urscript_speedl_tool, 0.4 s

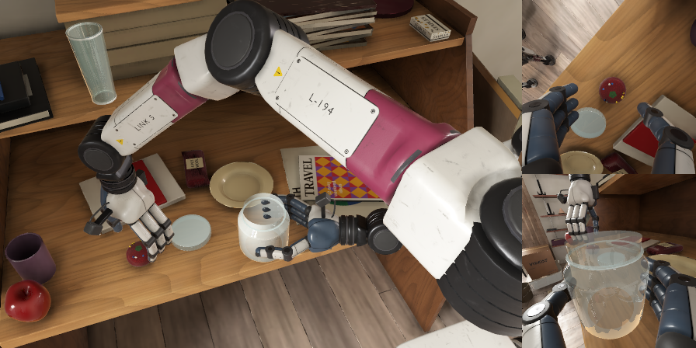R 5 747 588, -99 10 12, 12 0 99, 94, tips 0 -58 145, 23 54 147, 0 54 147, -23 54 147. L -247 715 548, 0 100 -1, -87 1 49, 87, tips 0 52 146, 23 -53 147, 0 -53 147, -23 -53 147. Camera 1477, -1 71 71, 100 1 0

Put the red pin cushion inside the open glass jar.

speedl(in_tool([0.000, 0.000, 0.000, 0.00, 0.00, 0.00]), a=5) # right
rq_move(94) # right
set_thumb([0.000, 0.000, 0.000]) # right
set_index([0.000, 0.000, 0.000]) # right
set_middle([0.000, 0.000, 0.000]) # right
set_ring([0.000, 0.000, 0.000]) # right
speedl(in_tool([0.000, 0.005, 0.000, 0.00, 0.00, 0.00]), a=5) # left
rq_move(74) # left
set_thumb([0.000, 0.041, -0.001]) # left
set_index([0.000, -0.017, -0.003]) # left
set_middle([0.000, -0.017, -0.003]) # left
set_ring([0.000, -0.017, -0.003]) # left
